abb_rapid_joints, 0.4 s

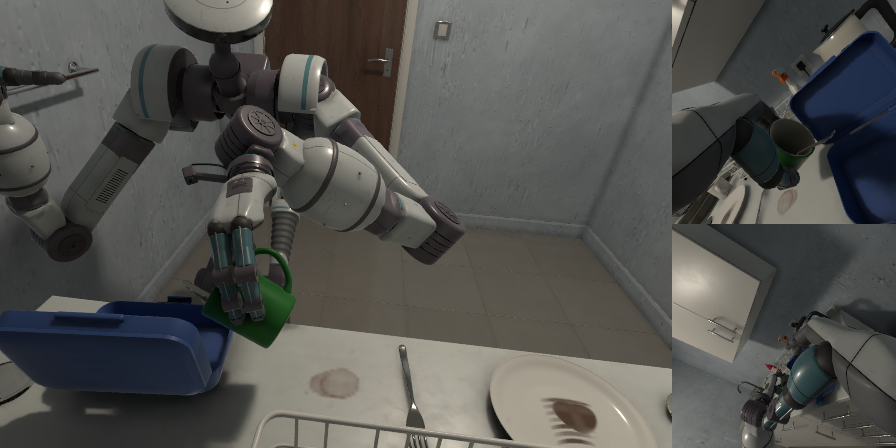R joints 66 26 19 136 81 -76 90, 589 -188 1174, 7 100 6, 100 -6 -5, 119, tips 21 -14 152, 30 130 154, 6 130 155. L joints 94 43 -42 122 14 -99 48, 806 238 984, 42 26 -87, -88 -12 -47, 70, tips 22 -13 153, 29 -103 154, 6 -103 155. Torso joints 269. Camera 1205 375 1334, -87 -6 -49, -11 99 6
T_ROB_R: MoveAbsJ [65.6,26.2,19.1,136.4,80.6,-75.9,89.8], vmax, fine, tool0;
T_ROB_R: g_MoveTo 119.0;
T_ROB_R: Set_thumb [21.3,-13.5,151.9];
T_ROB_R: Set_index [30.0,129.5,153.6];
T_ROB_R: Set_middle [5.7,130.2,154.5];
T_ROB_L: MoveAbsJ [93.9,43.0,-42.5,122.4,14.2,-98.6,47.7], vmax, fine, tool0;
T_ROB_L: g_MoveTo 69.6;
T_ROB_L: Set_thumb [21.7,-12.9,153.4];
T_ROB_L: Set_index [29.4,-103.4,154.4];
T_ROB_L: Set_middle [5.5,-102.5,154.5];
Set_torso [268.9];

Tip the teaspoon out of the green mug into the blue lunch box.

T_ROB_L: MoveAbsJ [97.3,41.1,-50.6,122.7,5.3,-102.3,41.4], vmax, fine, tool0;
T_ROB_L: g_MoveTo 54.7;
T_ROB_L: Set_thumb [23.6,-48.5,147.2];
T_ROB_L: Set_index [29.0,-80.6,151.6];
T_ROB_L: Set_middle [6.0,-89.9,152.4];
